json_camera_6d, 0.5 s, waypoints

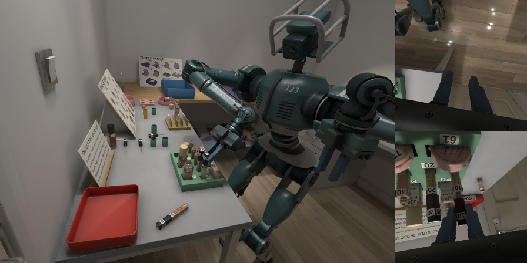R 37 92 710, -69 70 -19, 60 40 -69, 17. L 324 100 499, -11 89 44, 22 45 -87, 28. Base. Camera 1305, 11 -90 -43
{"right": {"position": [0.037, 0.092, 0.710], "rotation": [0.405, 0.588, 0.700, 0.602, 0.405, -0.688], "gripper": 0.017}, "left": {"position": [0.324, 0.100, 0.499], "rotation": [0.970, 0.002, 0.242, 0.216, 0.450, -0.867], "gripper": 0.028}, "base": [0.000, 0.000, 0.000]}

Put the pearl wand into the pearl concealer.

{"right": {"position": [0.036, 0.097, 0.713], "rotation": [0.405, 0.588, 0.700, 0.602, 0.405, -0.688], "gripper": 0.012}, "left": {"position": [0.324, 0.100, 0.499], "rotation": [0.970, 0.005, 0.242, 0.214, 0.450, -0.867], "gripper": 0.028}, "base": [0.000, 0.000, 0.000]}
